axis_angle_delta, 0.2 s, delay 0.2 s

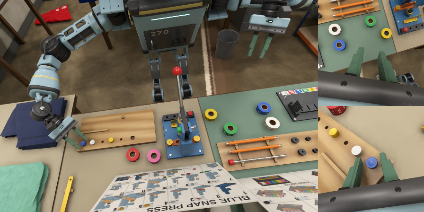R 593 -471 39, 49 58 -65, 76 -65 0, 34. L 448 274 282, 46 -24 -85, -46 -89 0, 28. Base. Camera 900 -88 734, -54 -2 -84, 10 99 -9

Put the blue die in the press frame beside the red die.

right position: 0.0 0.0 0.0; rotation: -0.65 0.37 -0.67 0.1; gripper: 1.1
left position: 0.0 0.0 0.0
base: 0.0 0.0 0.0
